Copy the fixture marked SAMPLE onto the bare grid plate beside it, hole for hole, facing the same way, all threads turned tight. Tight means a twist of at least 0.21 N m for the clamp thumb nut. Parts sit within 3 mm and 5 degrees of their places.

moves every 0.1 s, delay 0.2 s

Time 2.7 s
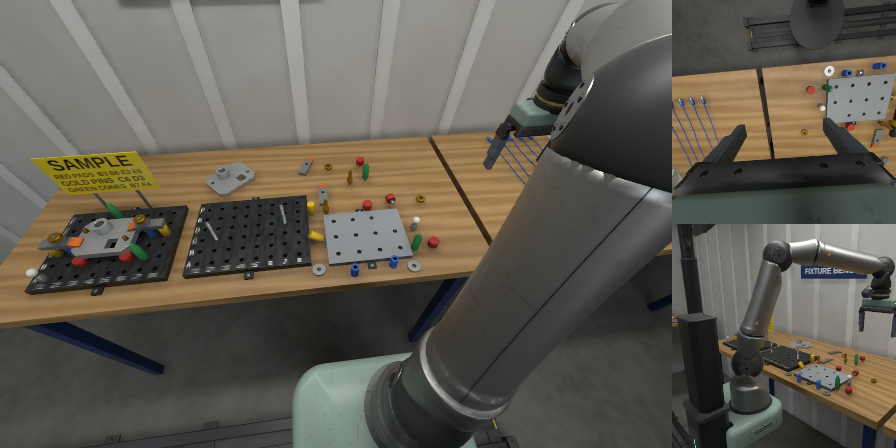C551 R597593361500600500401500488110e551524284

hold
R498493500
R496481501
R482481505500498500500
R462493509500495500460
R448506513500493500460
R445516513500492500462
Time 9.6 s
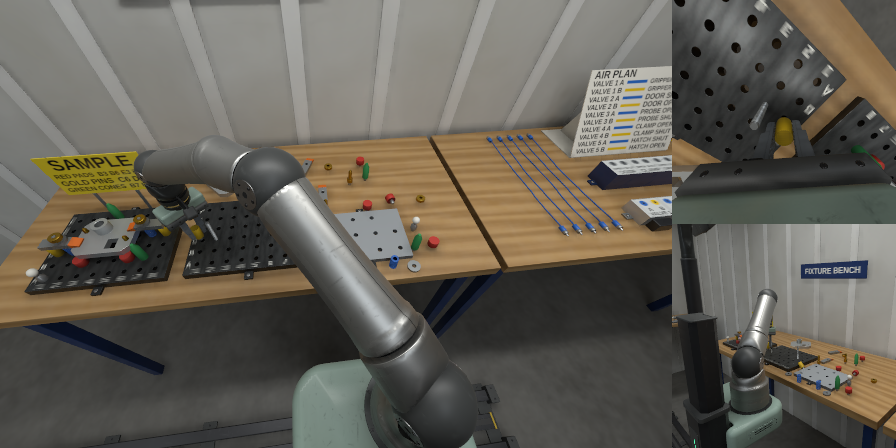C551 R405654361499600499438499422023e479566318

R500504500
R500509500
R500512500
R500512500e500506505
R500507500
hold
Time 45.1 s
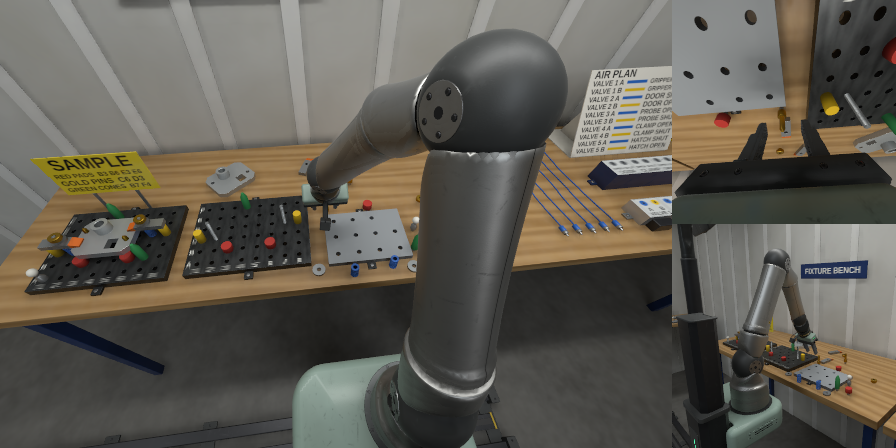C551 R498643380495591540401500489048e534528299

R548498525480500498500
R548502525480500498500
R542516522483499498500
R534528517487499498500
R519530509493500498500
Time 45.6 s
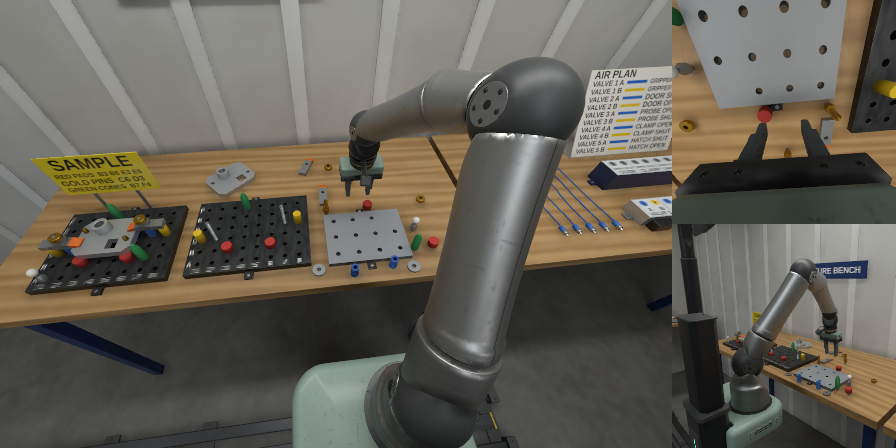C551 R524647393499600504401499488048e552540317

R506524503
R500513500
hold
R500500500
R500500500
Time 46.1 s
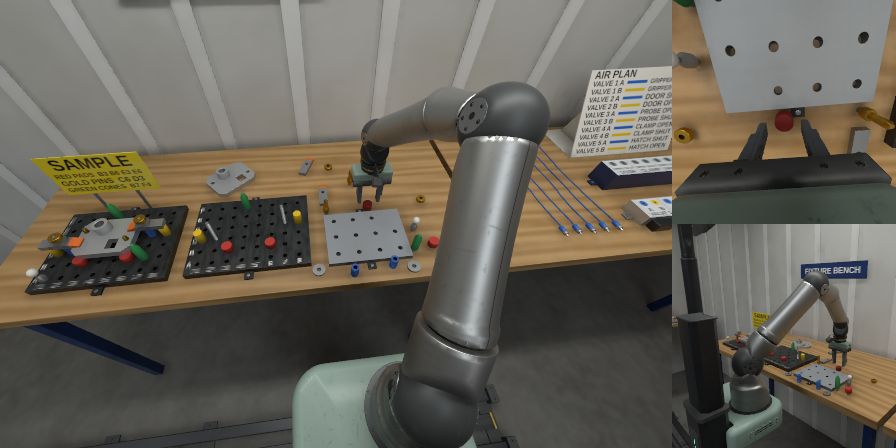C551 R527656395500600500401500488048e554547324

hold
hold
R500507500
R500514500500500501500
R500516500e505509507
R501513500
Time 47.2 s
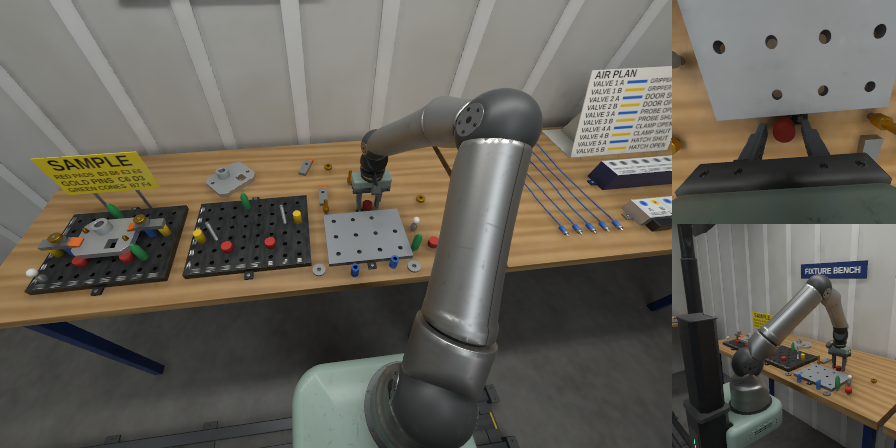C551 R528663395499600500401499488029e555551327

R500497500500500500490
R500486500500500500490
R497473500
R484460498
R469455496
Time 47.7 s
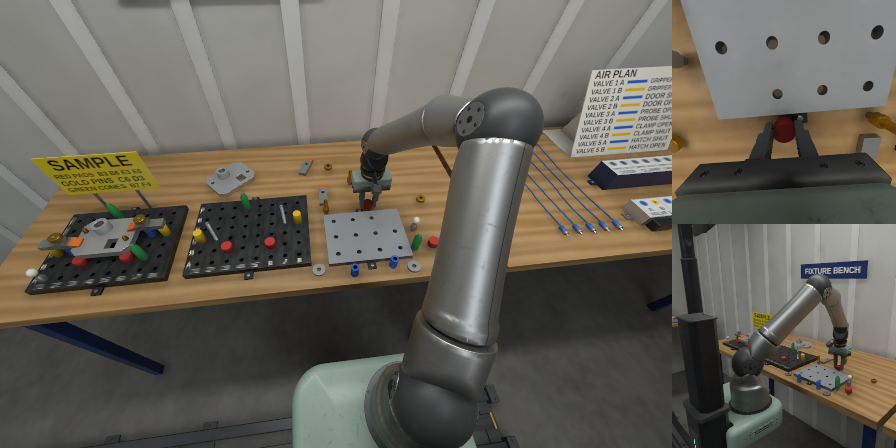C551 R527658395499600500401499488029e554548324

R453467494
R441484494
R436495494e473504508
R435499492e472507510
R436500492e469509510
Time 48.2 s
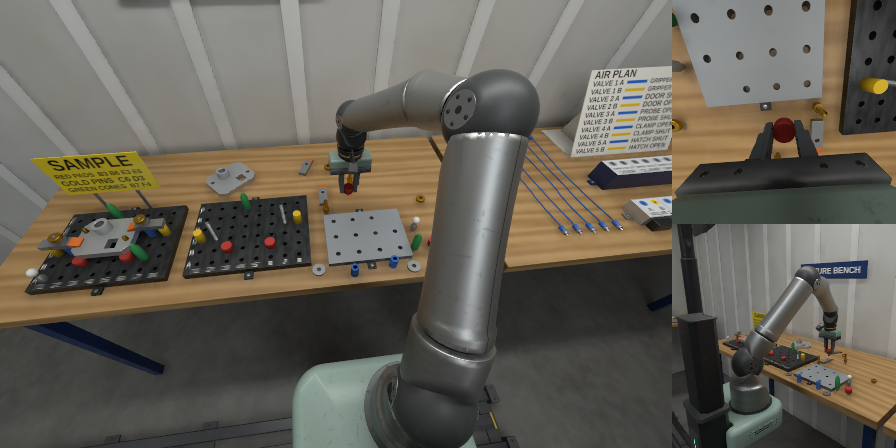C551 R504642392500600500401500488029e542544322

R435499493e467510510
R436499493e465512510
R436499493500500500500e463514509
R435499492e462517508
R436500492
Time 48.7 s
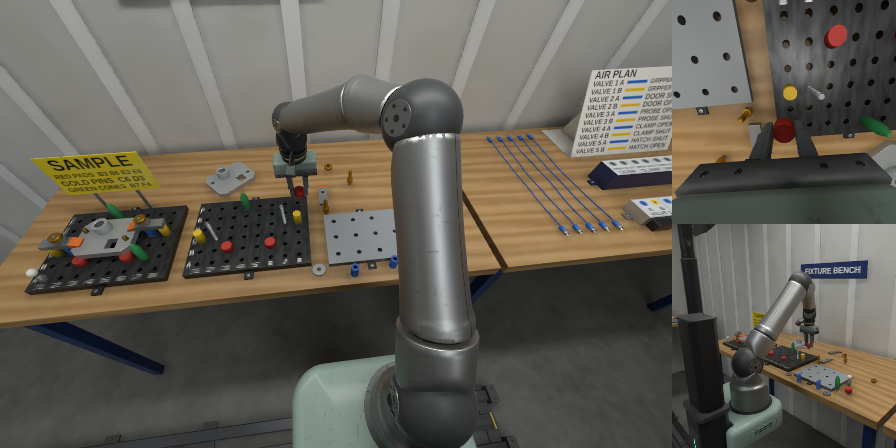C551 R464642388500600500401500488029e523550327

R436500493
R437502493
R442514493
R453527494
R472530497
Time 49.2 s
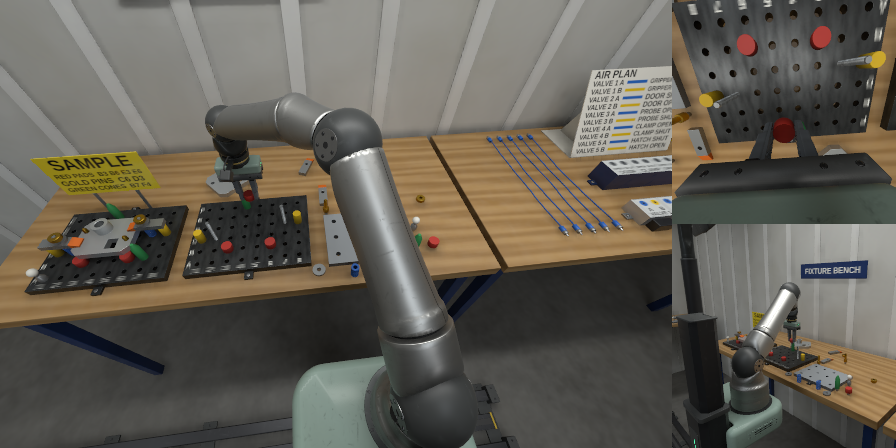C551 R432643384500600499401500488029e499564330

R490525499
R500515501
R501507501
R500502500
R500501500
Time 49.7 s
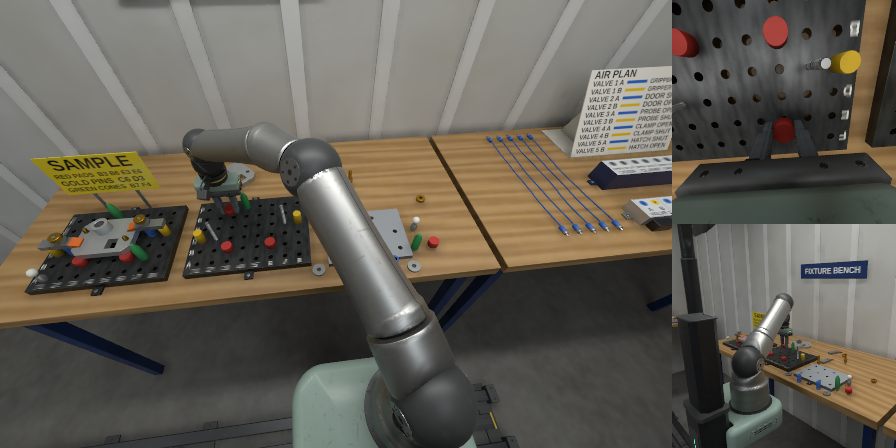C551 R422655383500600500401500488029e492572331

hold
hold
hold
R500504499
R500508499
R500512499
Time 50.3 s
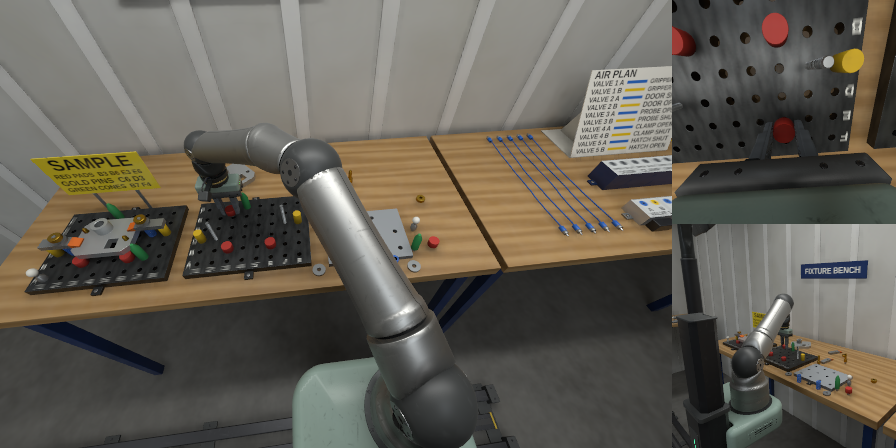C551 R422656383500600500401500488029e492572332

R500512499
R500508499
hold
hold
R500501499500500500510
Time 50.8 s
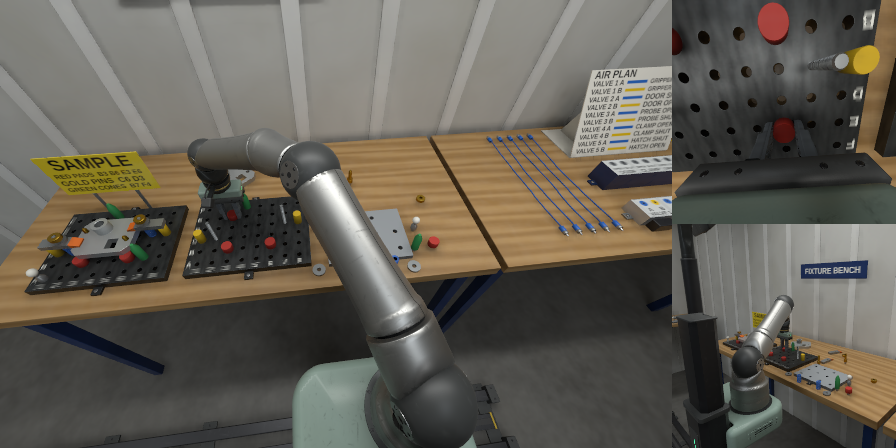C551 R422661383500600500401500488029e491574332

R500500499500500500508
R500500500e503503503
Re503503503
R501494501
R501481500
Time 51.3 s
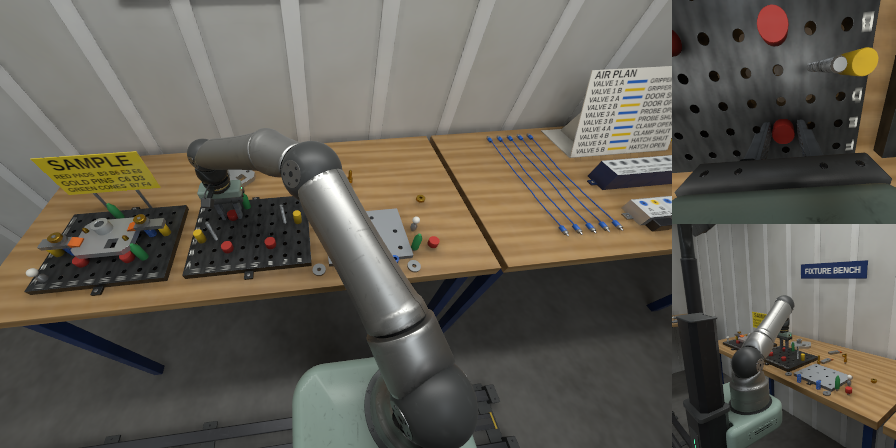C551 R422661383500600500401500488037e492574333

R508467499
R519456497500501500500
R534458494500503500511
R548472492499506500500
R558484491499507500500
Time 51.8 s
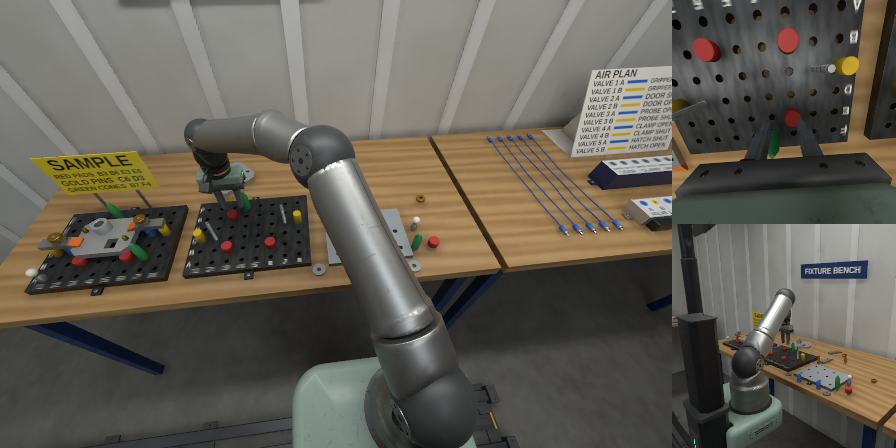C551 R433642381499600501400499492048e501561329

R561491491500506499500
R562495490500506499500e541470483
R562497490499506500500
R562496490499506500500
R561495490499506500500
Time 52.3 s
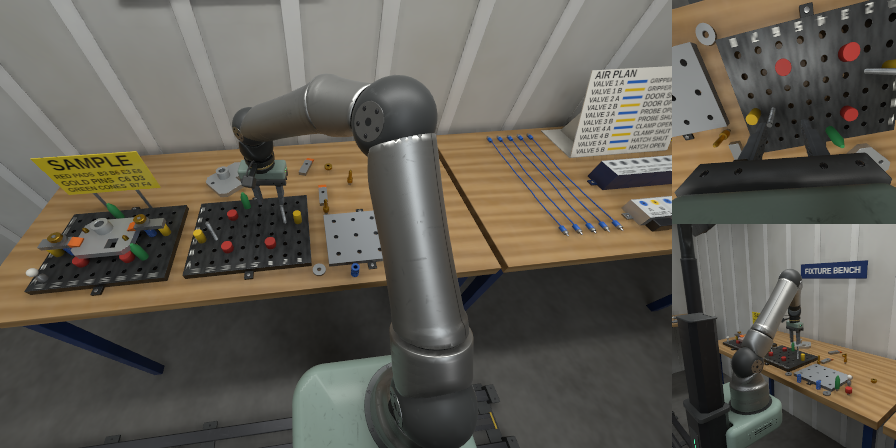C551 R467638375499600500400499504048e523542319

R561495490500506500500
R562496490500507499500
R561495490499507499500
R561495491499506500500
R561496490500506500500
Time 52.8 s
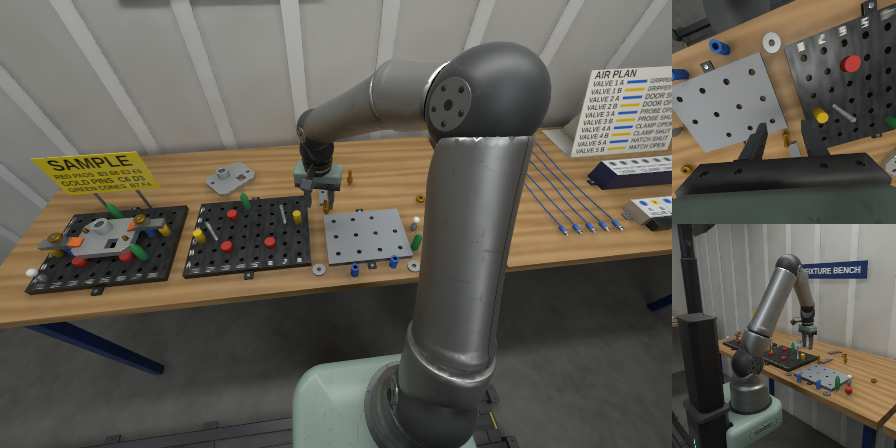C551 R498636370500600500401500515048e538530304

R562496490500506499500e517490476
R562495490500506499500
R561496490499506500500
R561496490499506500500
R561495491500506500500
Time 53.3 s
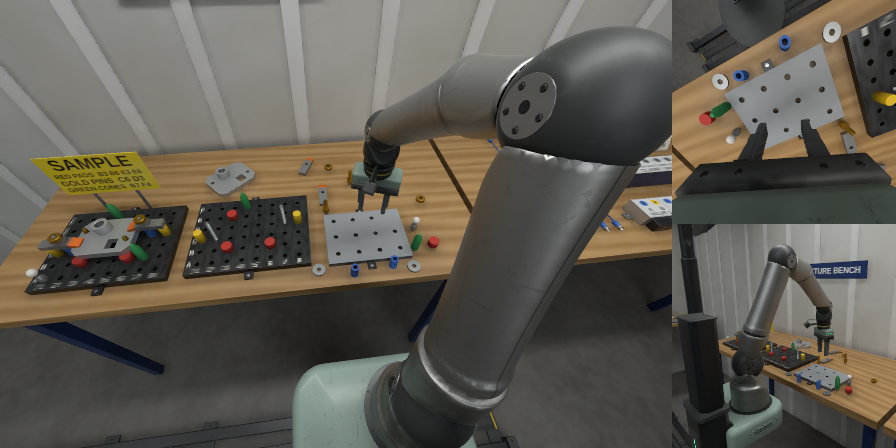C551 R532633365499600500404499527048e546525290

R561497490500506499500
R561502490500507499500
R554515492500506500500
R542532493500504500500
R526539496e524512518
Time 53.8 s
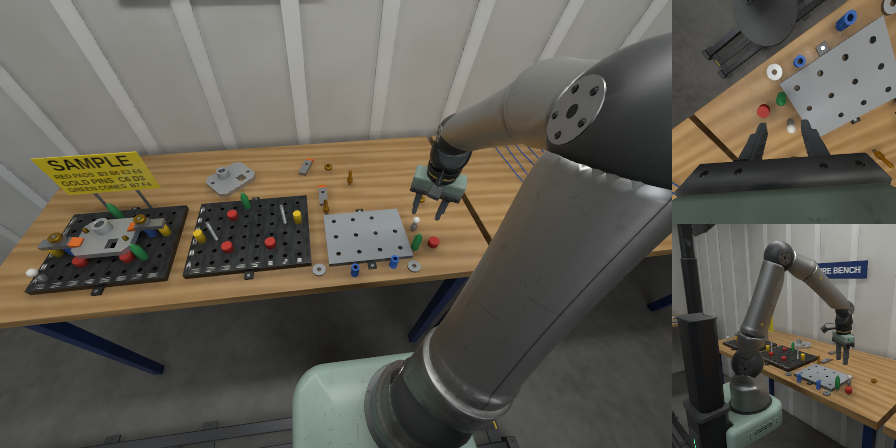C551 R565635359499600500407499538048e553525286

R512534498500501499500
R503522499
R499509500
hold
R500500500
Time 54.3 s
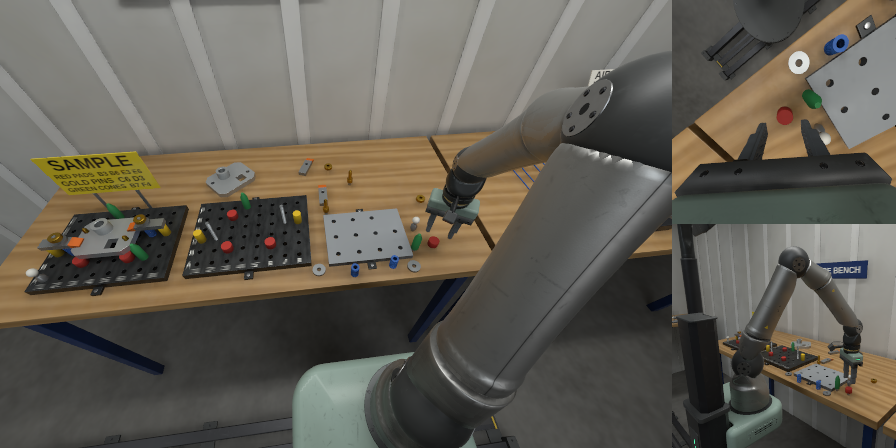C551 R573649358500600500408500540048e561529293

hold
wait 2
R499507501
R499515502
R500521502
R500524500
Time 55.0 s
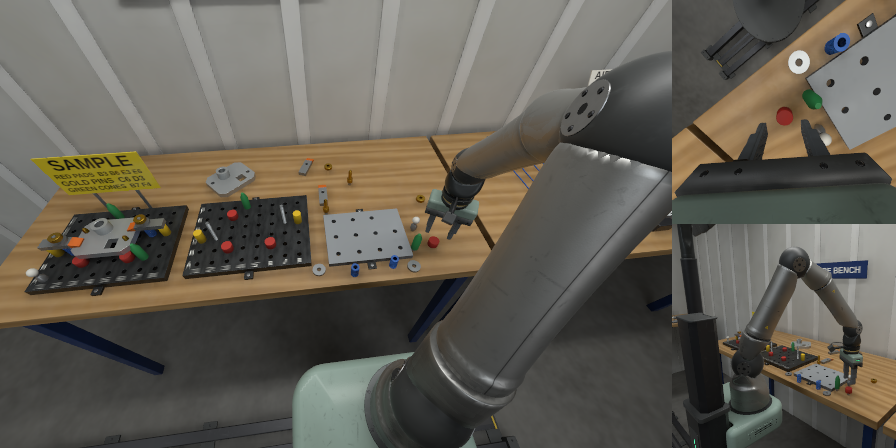C551 R572653359500600500408500540048e562530295

R500521500
R500515500
R500508499
R500503500500500500460
R500501500499500500460
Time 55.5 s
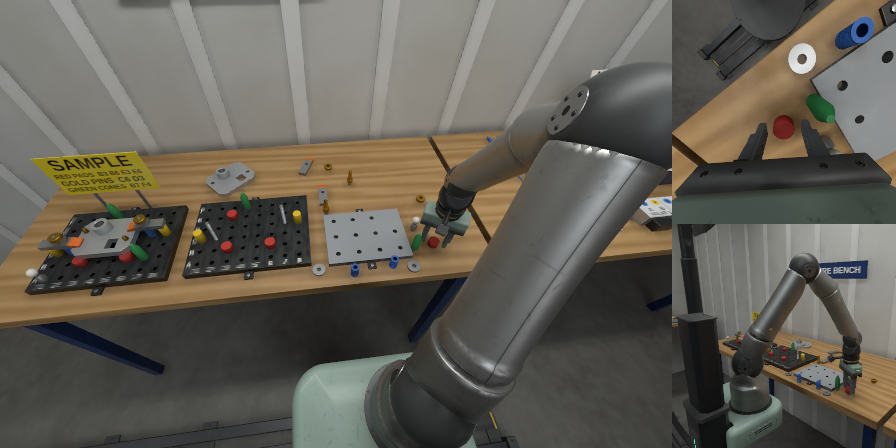C551 R572662359500600500408500540048e565534301

R500500500500500500464
hold
R500498500500500500500
R500488500
R500474500
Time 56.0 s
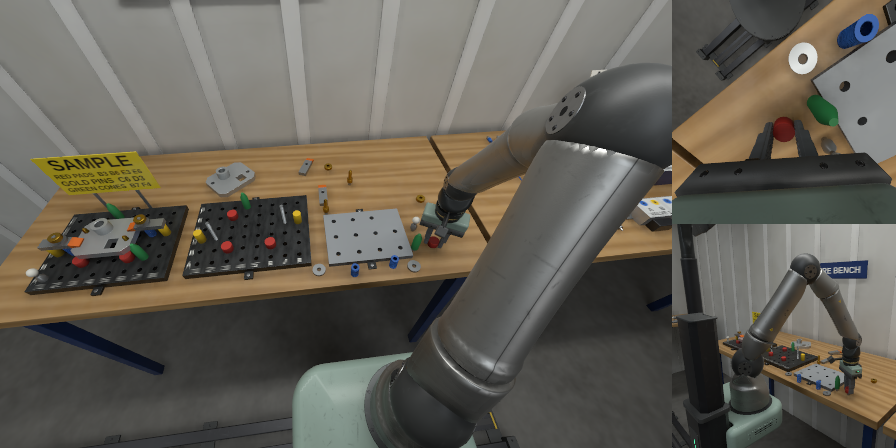C551 R572662359500600500408500540029e565534301

R499458500
R496447501
R483447504
R468456508
R453473512
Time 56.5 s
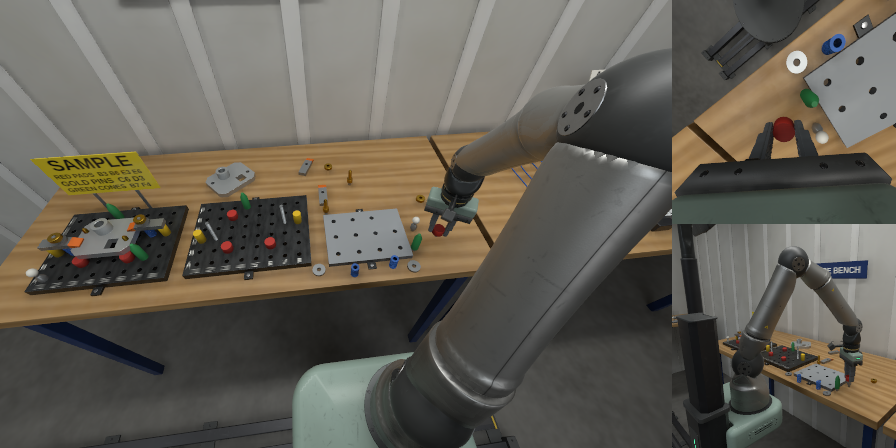C551 R569639359500600500408500540029e556526289

R445489513
R441499514e492502511
R440502514
R441503513
R440502514
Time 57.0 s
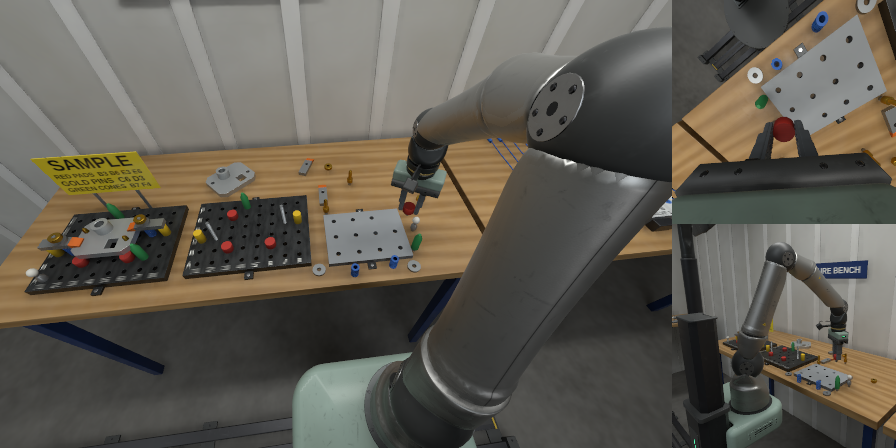C551 R539633366500600500408500540029e548525291

R440502514
R441502514
R441503514
R440503514
R440502514e481516527
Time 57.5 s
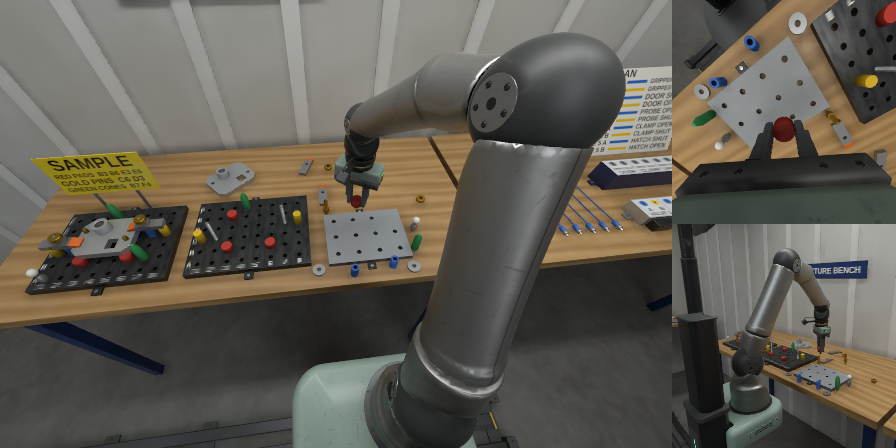C551 R509634373500600500408500540029e540530304

R441502513
R442502514
R440503514
R441508513
R445515512
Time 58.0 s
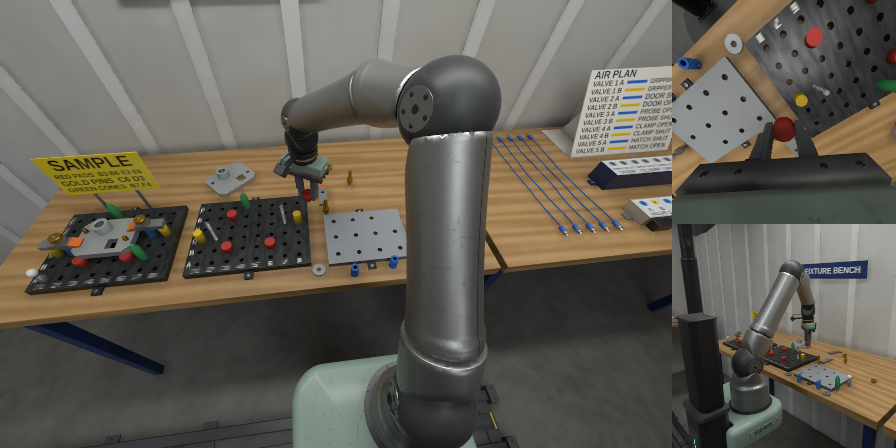C551 R476635381500600499408500540029e525541318

R456529510
R470541508
R485537504e489522515
R495526501
R501514500
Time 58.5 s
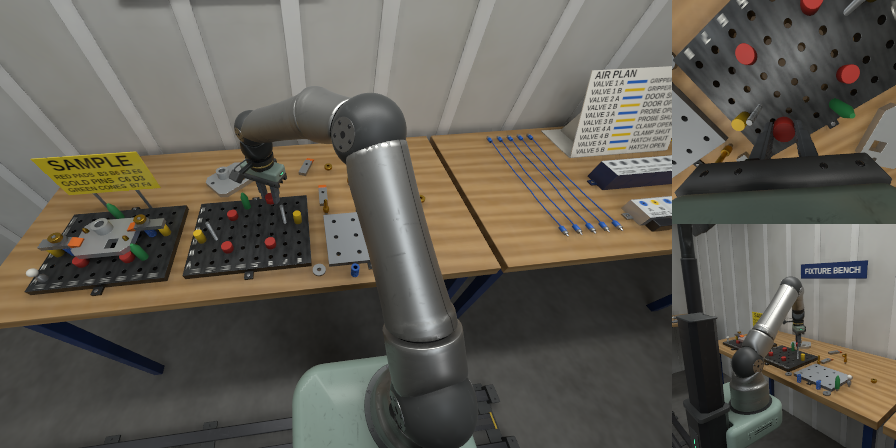C551 R452650386500600499408501540029e511556329

R501506500
R501501500
hold
R500500500
hold
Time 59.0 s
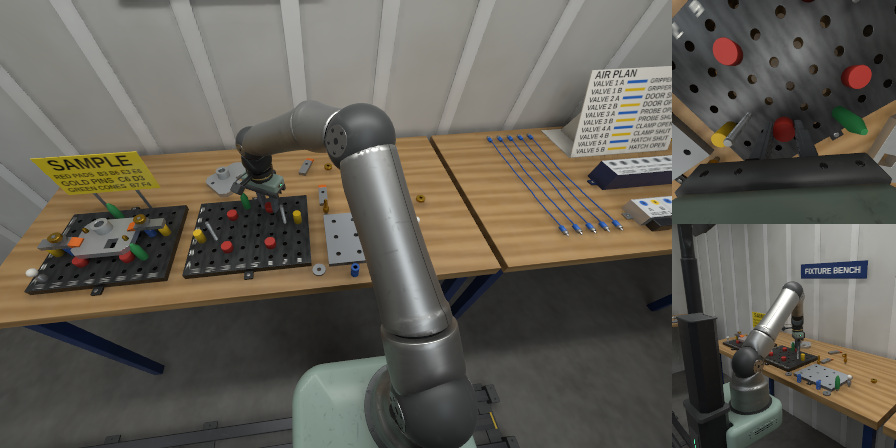C551 R451656387500600500408500540029e511557330

hold
R501504500
R501509500
R500512501
R500512500
R500508500
hold
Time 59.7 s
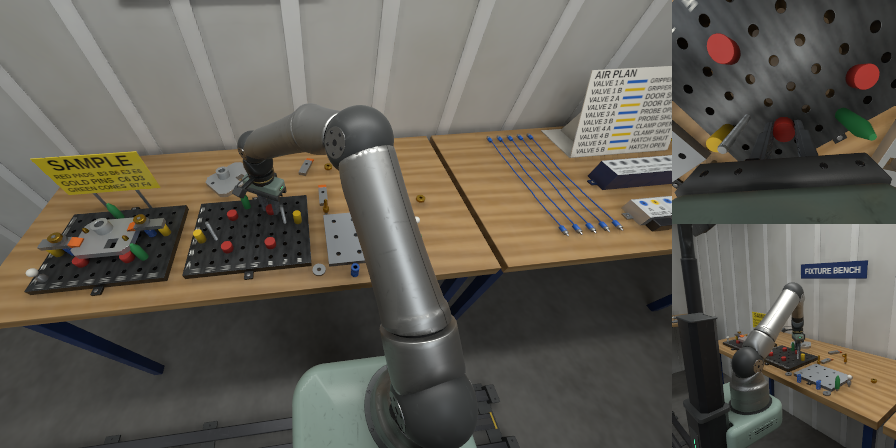C551 R452660387500600500408500540029e510559332

hold
R500501500500500500510
R500501500500500500508
hold
hold
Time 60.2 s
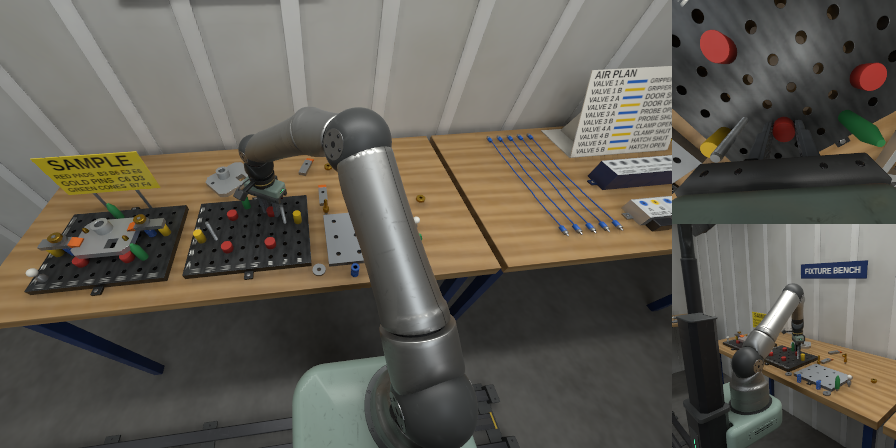C551 R452661387500600500408500540039e510560332

R500493500
R500480500
R504464498
R511451495
R524452488500497500500
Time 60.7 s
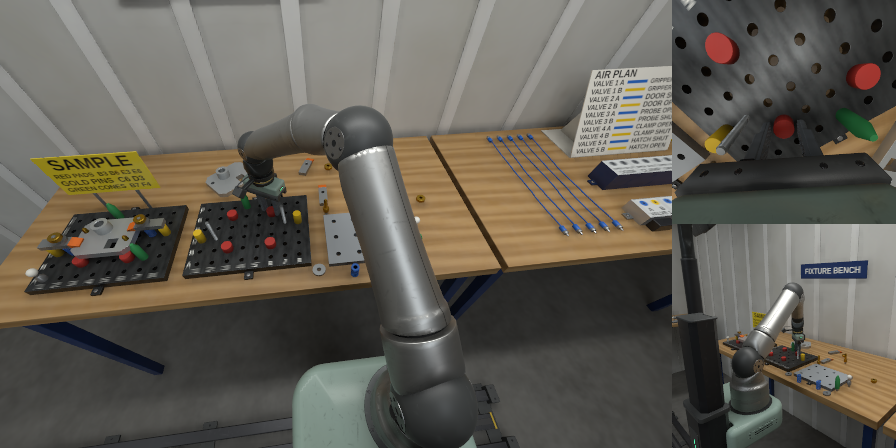C551 R452655387500600500408500540037e511555329

R541467480500492500500e534466476
R552484475499490500503
R557496472499490500500
R558502471499490500500
R559503472500490499500
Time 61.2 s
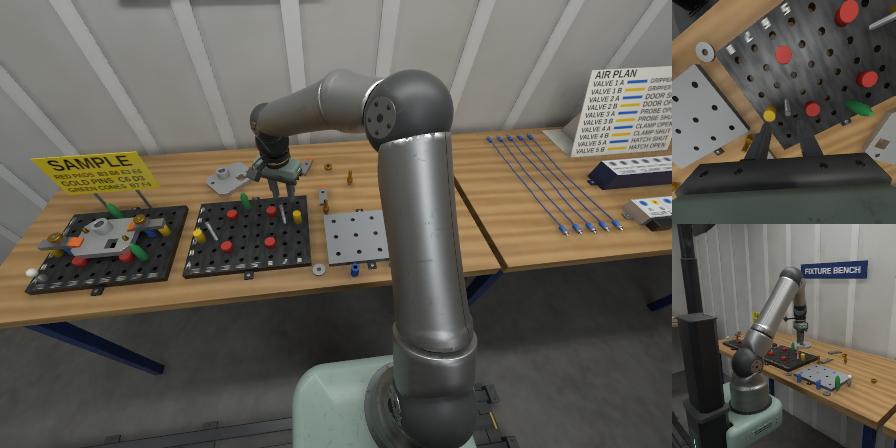C551 R472637377499600500404499529040e528538314

R558504472500490499500
R558503471499490500500
R559503472499490500500
R558503472500491500500
R558503472500491499500
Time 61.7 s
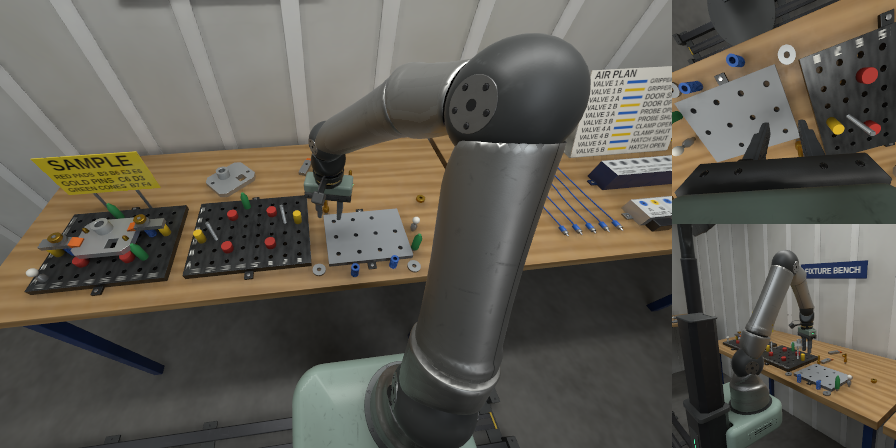C551 R508639360499600500400499508040e541526295

R558503472499490499500
R554511474499491500500
R547525477500492500500e515500496
R533533484500494499500e519505510
R516531492
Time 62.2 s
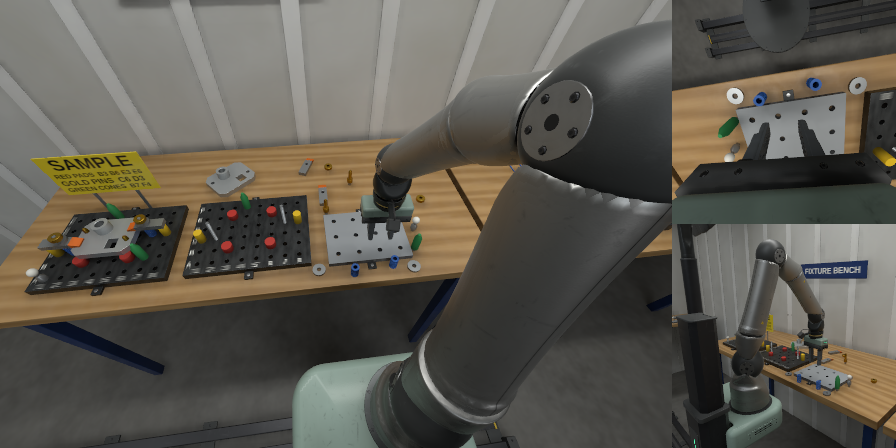C551 R538646345499600500400499491040e546522282

R504521498
R501510500
R500502500500500500500
hold
R500500500
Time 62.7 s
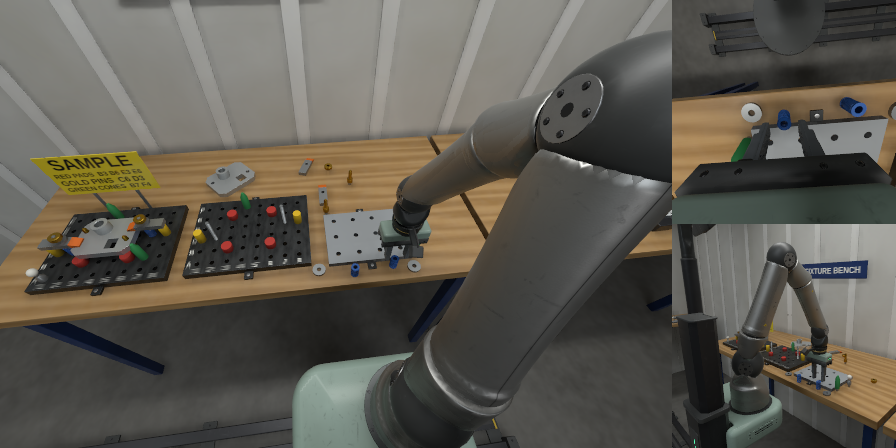C551 R542655343500600500401500489040e551525288

hold
hold
R500508501
R500516501
R500518501
R500516499
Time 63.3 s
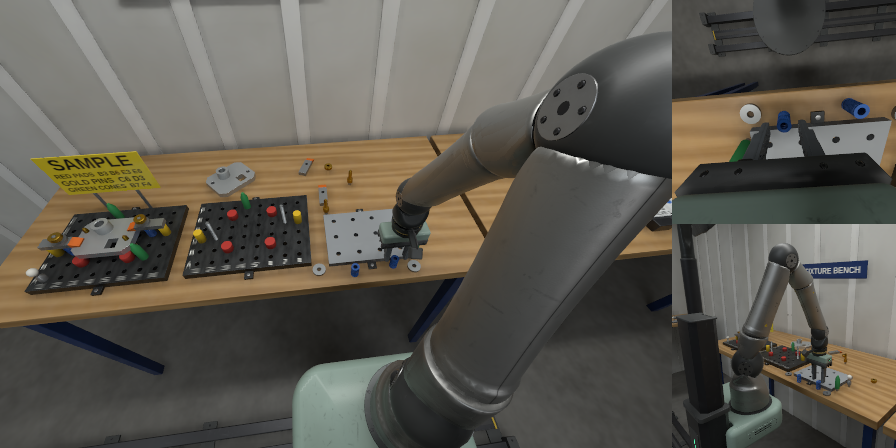C551 R542660343500600500401500488040e552526291

R500510499
R500503500500500500460
hold
hold
hold
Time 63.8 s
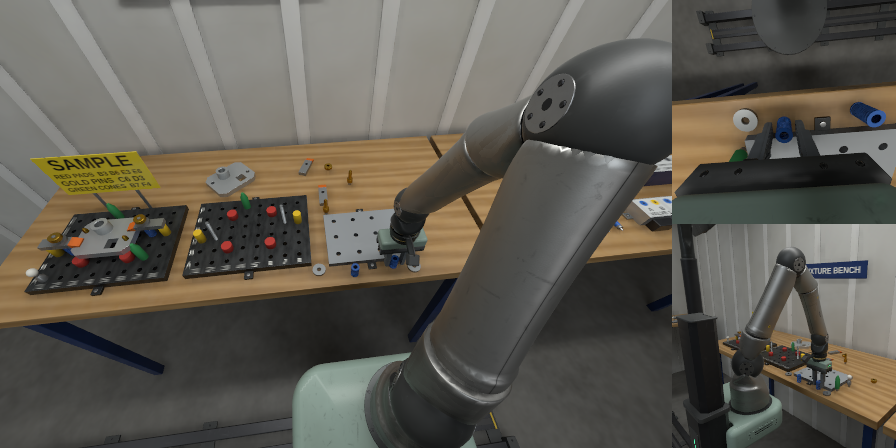C551 R542663343500600500401500488021e553528296

R500498500
R499488500
R495476501500499500500
R482466503500497500500
R467462506500494500500
R453471507499492500500
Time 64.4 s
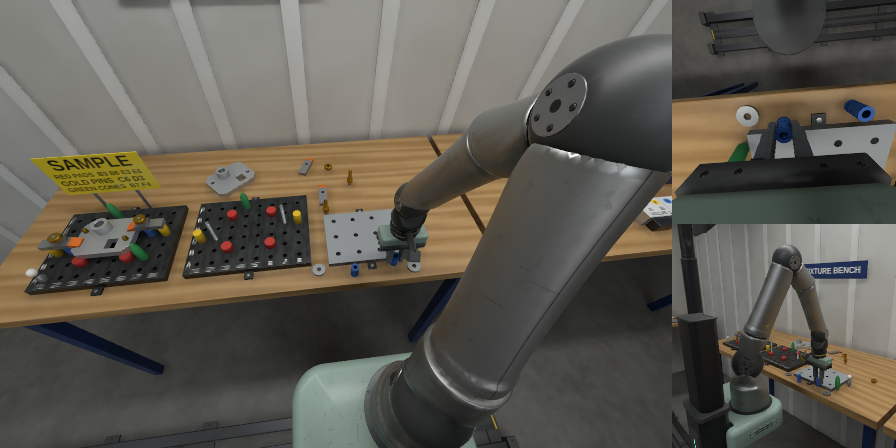C551 R540656343500600500401500487021e549524288

R445483508499490500500
R441489509500489500500
R440490509500489501500
R440490509500490501500e493507522
R440491509500490500500
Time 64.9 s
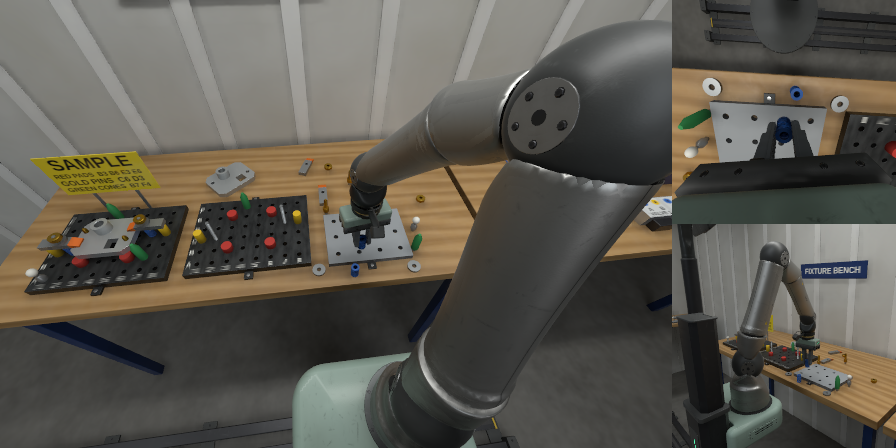C551 R512643347501600500405501470021e541524289

R441491509500489500500
R440490509500489501500
R440490509500490501500
R440490509500490500500
R441491509501489500500
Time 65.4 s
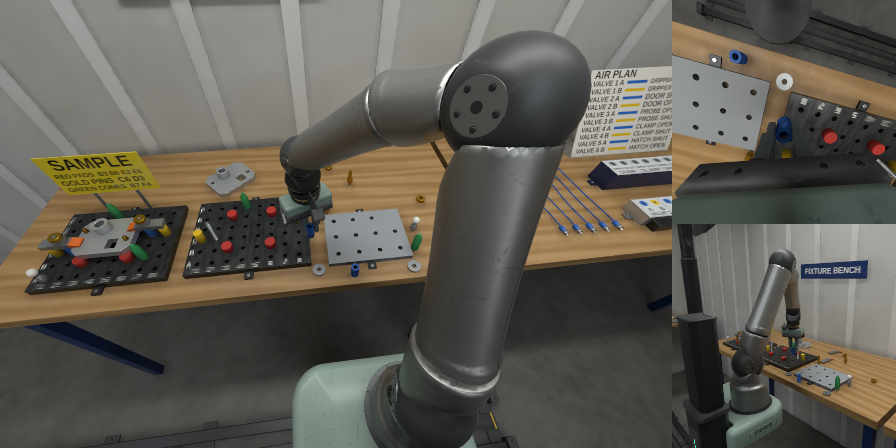C551 R479638352500600499413500451021e533530304

R441491509501489501500e474520526
R441490509500490501500e471523526
R441490509500490500500e466525523
R440491508500489500500
R441492509501489501500
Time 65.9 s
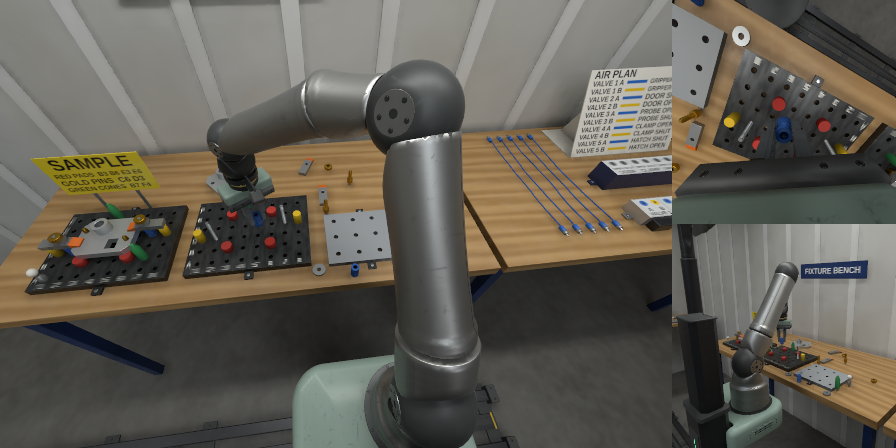C551 R445632358501600499424500435021e516542318

R445500509501490501500
R451509507500491500500
R469517505500495500500
R488520502
R499513501
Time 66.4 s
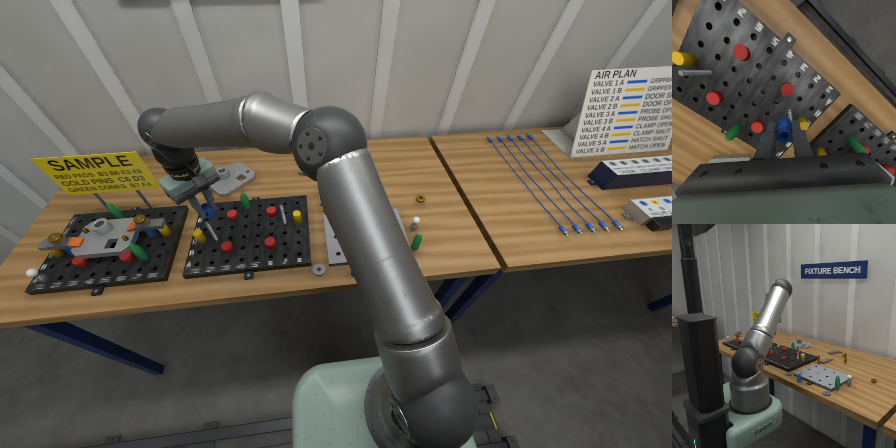C551 R415634362501600499438500422021e495559324

R500507500
hold
hold
hold
R500503500
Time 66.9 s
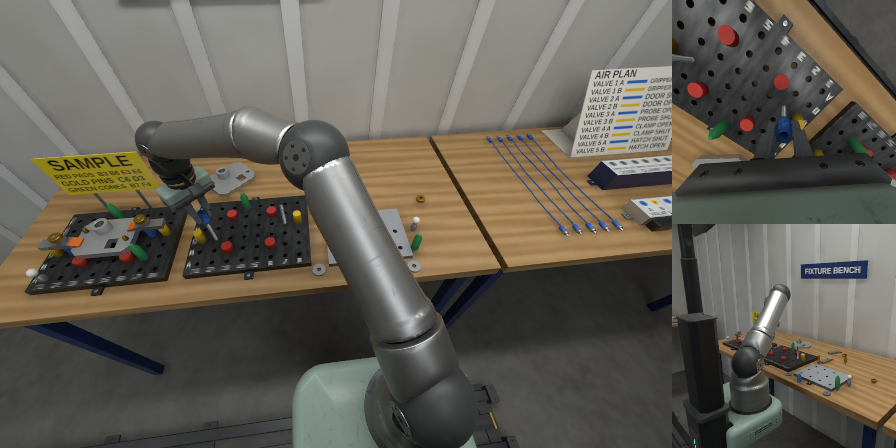C551 R414638362500600499438500422021e494560325

R500507500
R500508500
R500507500
R500504500
hold
R500500500
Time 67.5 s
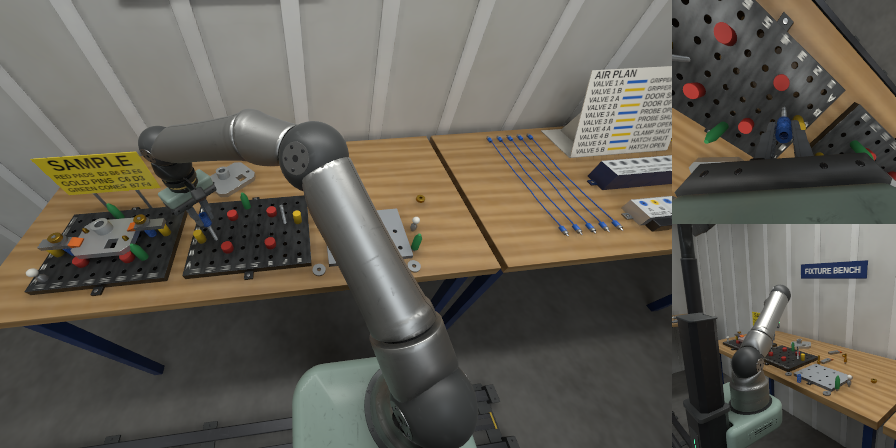C551 R414641362500600499438500422021e494561326

hold
R500502500
R500511500
R500521500e500509506
R500529500
R500532500
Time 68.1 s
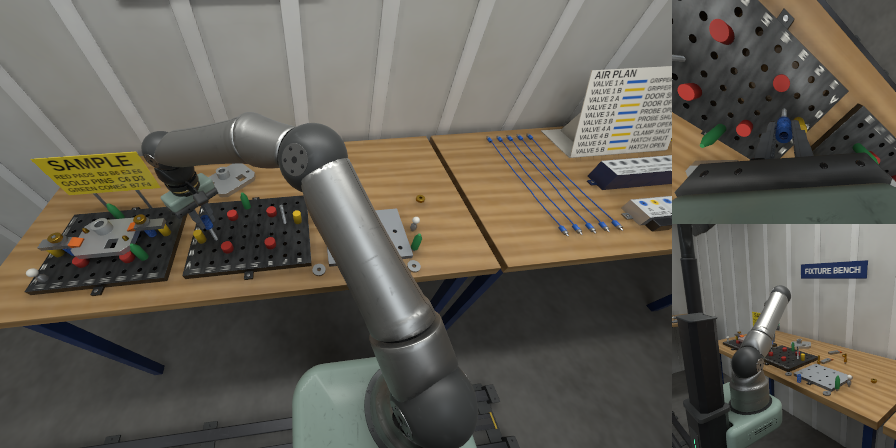C551 R414646362501600499438500422021e494563327

R500527500
R500519500
R500509500
R500503500501500500510
R500501500500500500508
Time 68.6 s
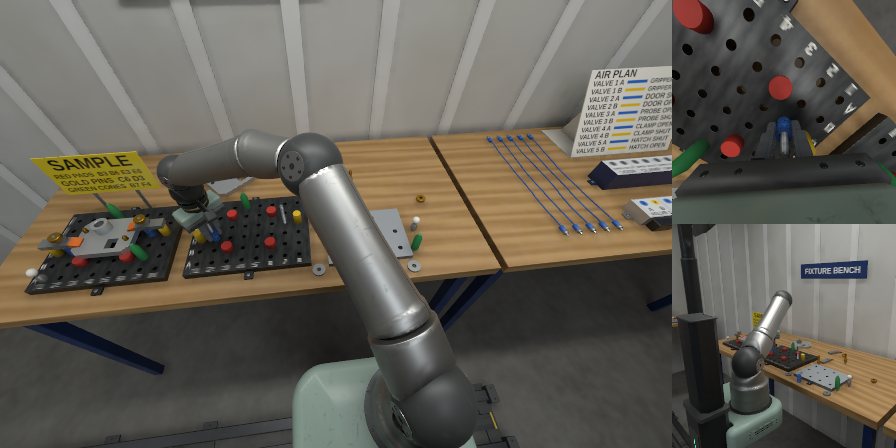C551 R414658362500600499438500422021e492568329

hold
hold
R500500500
hold
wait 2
R500488500
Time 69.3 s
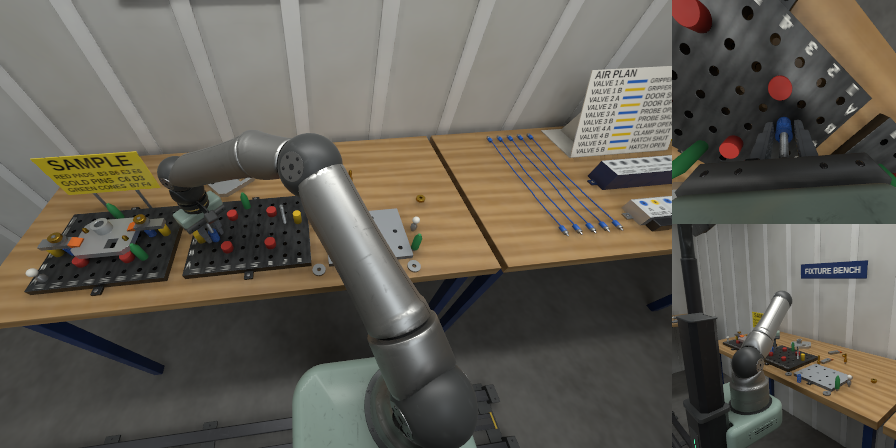C551 R414659362500600499438500422029e492568329

R501474500
R506459499
R513452497e518474491
R529458492500503500500e530467490
R544472489500508500511
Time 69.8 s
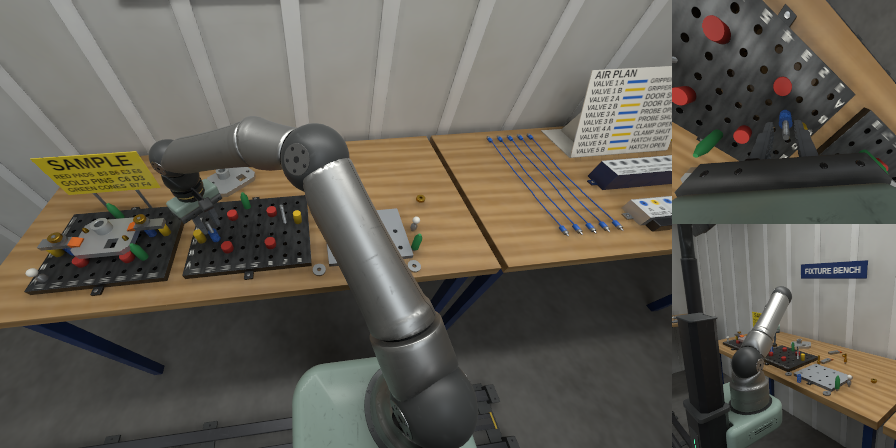C551 R417642362500600500438500422029e497560326

R554488487500509500500
R557499485500509500500
R558504485499509500500
R558504485499509499500
R559505485500509499500e534476474
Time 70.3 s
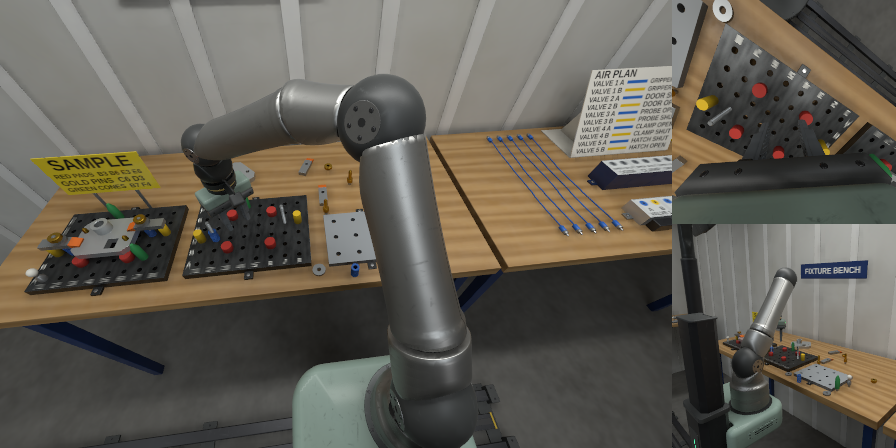C551 R446636354499600500426500433040e519540316

R559504485500508500500
R559504485499508500500
R557504485499509500500
R557504486500509499500
R558504486500509499500
